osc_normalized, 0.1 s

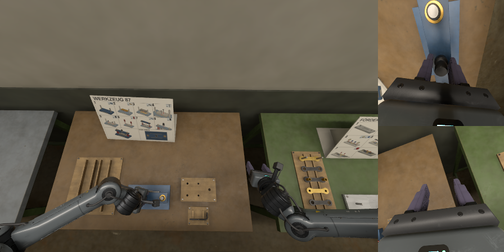R 302 -302 225, 62 -10 -78, -16 -99 0, 58. L 168 218 119, 0 0 -100, -95 32 0, 37. Base. Head 0 69. Camera 216 0 953, 36 0 -93, 0 -100 0

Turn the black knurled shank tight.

[0.000, 0.000, 0.000, 0.000, 0.000, 0.000, -0.23, 0.000, 0.000, 0.000, 0.001, 0.000, 0.181, 0.07, 0.000, 0.000, 0.000, 0.000, 0.000]
